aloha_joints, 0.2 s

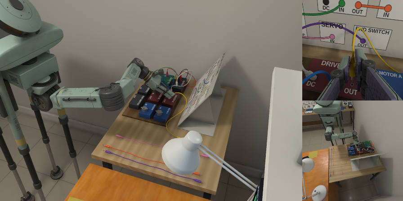R joints -7 105 -96 110 -130 87 99, 631 479 98, 74 27 -62, 37 -93 2, 8. Torso joints 581. Base. Camera 1243 -664 1059, -43 66 -61, 84 54 0
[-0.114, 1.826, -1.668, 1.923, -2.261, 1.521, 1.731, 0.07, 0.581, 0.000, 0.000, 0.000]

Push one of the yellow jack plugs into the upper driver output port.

[-0.112, 1.824, -1.670, 1.924, -2.264, 1.518, 1.730, 0.00, 0.581, 0.000, 0.000, 0.000]
